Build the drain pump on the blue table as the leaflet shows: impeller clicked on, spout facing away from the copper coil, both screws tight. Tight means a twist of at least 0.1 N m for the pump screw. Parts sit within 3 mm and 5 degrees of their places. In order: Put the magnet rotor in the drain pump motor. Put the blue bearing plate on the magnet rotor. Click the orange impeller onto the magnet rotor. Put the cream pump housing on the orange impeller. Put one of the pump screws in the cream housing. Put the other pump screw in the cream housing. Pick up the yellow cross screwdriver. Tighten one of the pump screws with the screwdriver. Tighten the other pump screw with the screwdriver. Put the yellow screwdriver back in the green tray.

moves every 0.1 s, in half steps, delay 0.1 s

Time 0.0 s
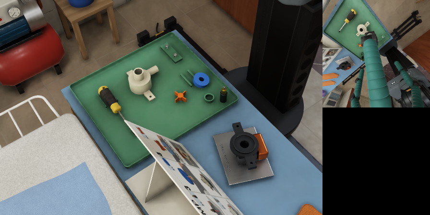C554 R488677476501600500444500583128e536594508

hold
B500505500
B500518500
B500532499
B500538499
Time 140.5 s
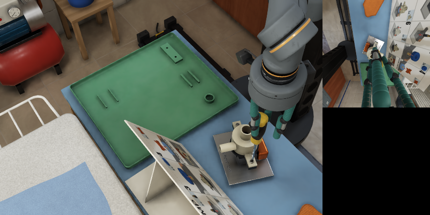C554 R547698376504600504472505404038e554629430

R485506493502612501500
R483506497501590498500
R487506499501564498500
R492506502500550500500
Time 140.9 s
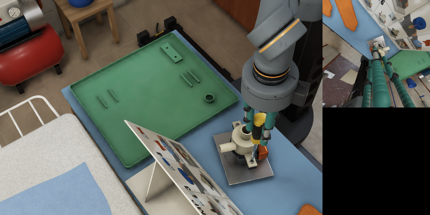C554 R544698374506600502414506450038e552629430

R496506500502548501500
R494506501502548501500
R494506501502548501500
R495506504500546500500
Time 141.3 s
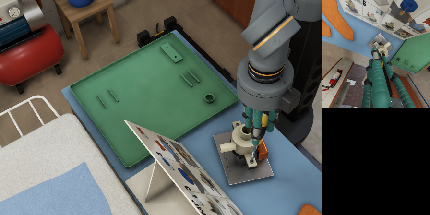C554 R543698375506600500401506484038e551627432

R492506505501546498500
R492506505501548498500
R494506501503548499500
R500506504502548501500
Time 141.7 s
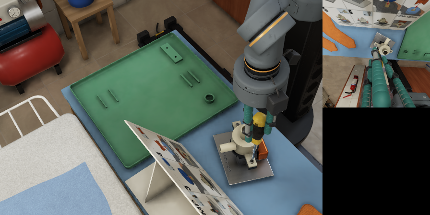C554 R541698376506600498402506518038e551625434

R500506504502548501500
R497506508500548500500
R497506505501548498500
R499506506501548498500
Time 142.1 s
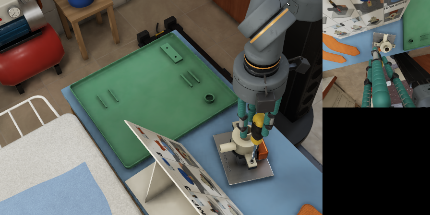C554 R540698377504600497414505551038e552622436

R501506503503546499500
R500506504501534498500
R502500497500486500500
hold
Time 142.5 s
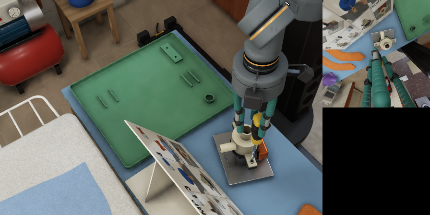C554 R540698378503600497433505574038e552620437

hold
hold
hold
R498502499
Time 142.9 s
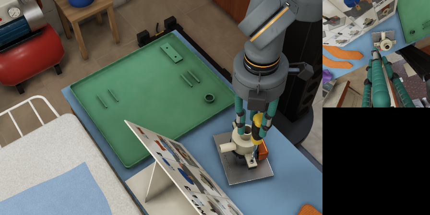C554 R540698377503600497425505567038e552621437

R499506502498502499500
R498506503498514499500
R501506503500526500500
R498506499503532499500
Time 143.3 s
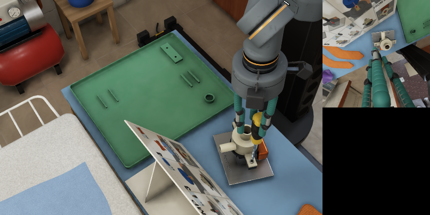C554 R540698378504600496428506569038e552620438

R502506501502530501500
R501506503500520500500
R500506500
hold
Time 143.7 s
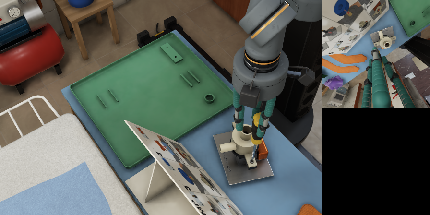C554 R540698379502600496442505581038e553619438

hold
hold
R499504502498500499500
R502500497500494500500
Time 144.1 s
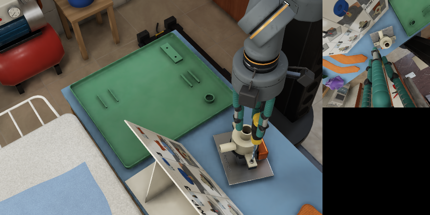C554 R540698378503600496443505582038e553620438

R502494497500490500500
R502482497500490500500
R500472500498494499500
R496462502
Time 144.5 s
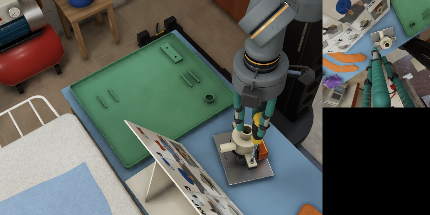C554 R540696378503600496438505578038e553620438

R492458505
R482460517501508498500
R464464539500518496500
R440480559501528491500
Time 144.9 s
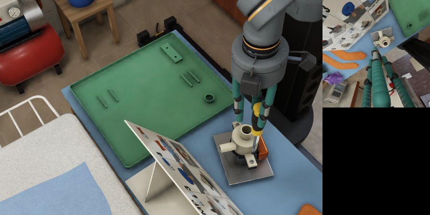C554 R538688380504600496439505579038e552619439

R423500574502534489500
R411520581501538487500
R413532582500538488500
R412540584500540488500
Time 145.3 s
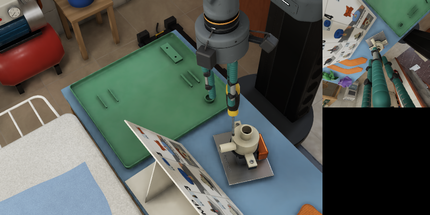C554 R523687394510599495460509591038e542613451

R413540582499540490500
R407542569499538490500
R400542558499538490500
R391542545496538491500
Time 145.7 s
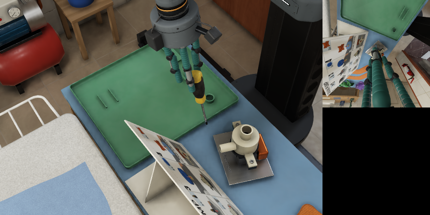C554 R507695409515598490485512598038e530612462

R386542535494540491500
R382542530494540491500
R381542527494540491500
R385542525493538493500
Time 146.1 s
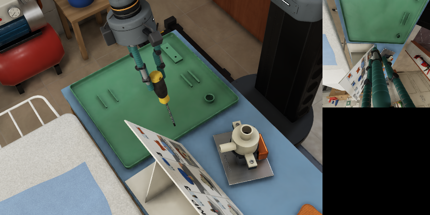C554 R483704419520597483515514598038e512620466

R396542520494534494500
R421540517495526497500
R446540511498516499507
R469536516501508503500
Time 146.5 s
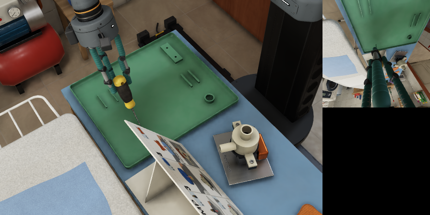C554 R459714424520594474543515589038e495635471

R483532523506502506500
R484532537509500508500
R479536546515500510500
R471542550517500511500
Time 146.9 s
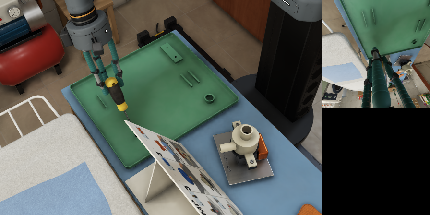C554 R453722430517596476545514588039e492638473

R469548549519500512500
R470554547519500512500
R474558545518500513500
R477562537516500512500
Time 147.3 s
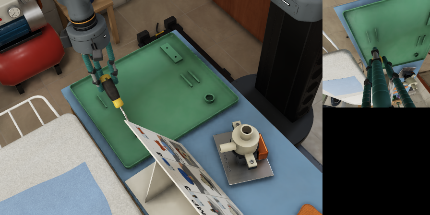C554 R447732441509599488545506589038e491641473

R481562531514500511500
R483560520512500507500
R485556517
R487548513
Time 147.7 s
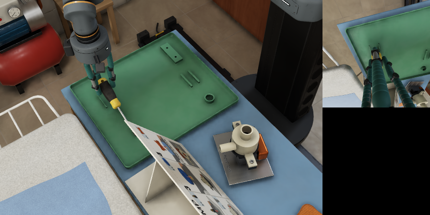C554 R443745447503600498545500589039e489647471

R494538510501500503500
R497528505
R502522501
R500514500
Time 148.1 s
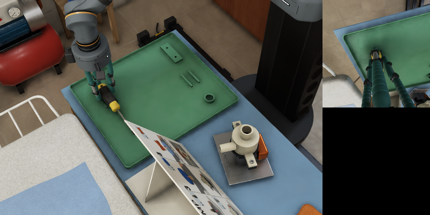C554 R441754450502600499545500589039e487652472

hold
R500506500
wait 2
R500500500500500500500
hold
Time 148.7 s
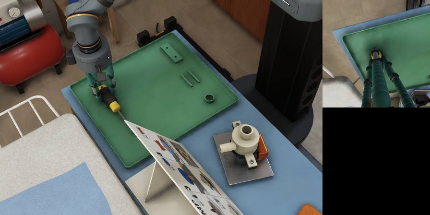C554 R441755450501600499545501589038e487653471

hold
hold
R498502499500500500515
hold
hold
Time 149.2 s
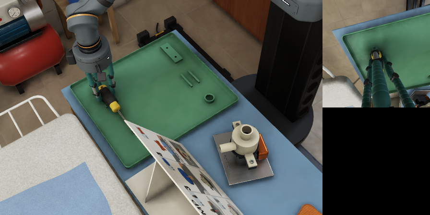C554 R441755450501600499545501589038e487653471

hold
hold
hold
R500498500
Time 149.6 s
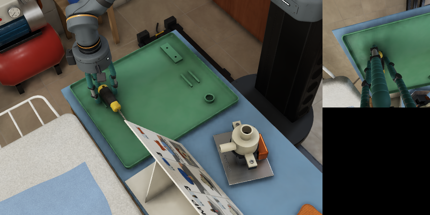C554 R441755450501600499545501589053e487653471

R500496500
R502488501502500501500
R502468501
R502446501
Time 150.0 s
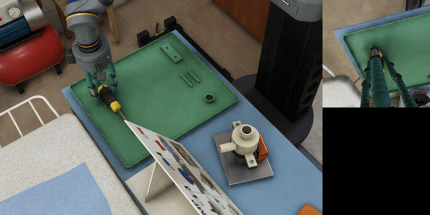C554 R441753450501600499545500589053e487652471

R505430503
R513424510
R523418517
R529422521
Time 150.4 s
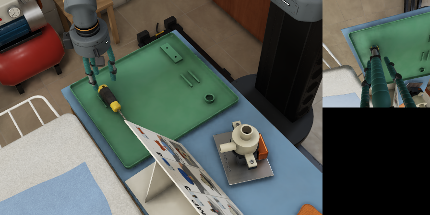C554 R443738451500600499545501589053e491642473

R532430520
R527446517
R517468511
R508486505
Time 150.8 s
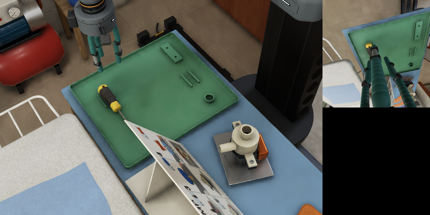C554 R449725455500600499545501589053e498628476

R503496502
hold
hold
hold
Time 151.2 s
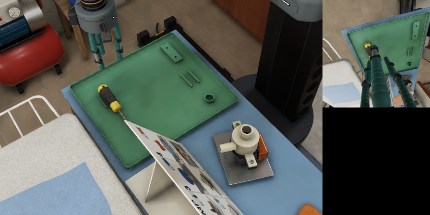C554 R449723455501600499545500589053e499627477

hold
hold
hold
hold
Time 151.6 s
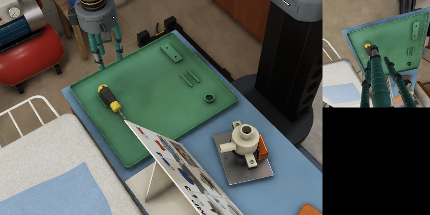C554 R449723455501600499545500589053e499627477

hold
hold
hold
hold
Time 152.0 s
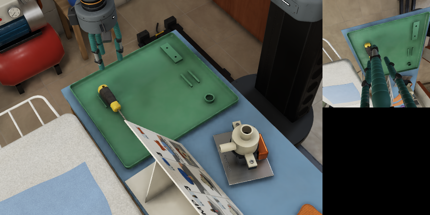C554 R449723455501600499545500589053e499627477

done
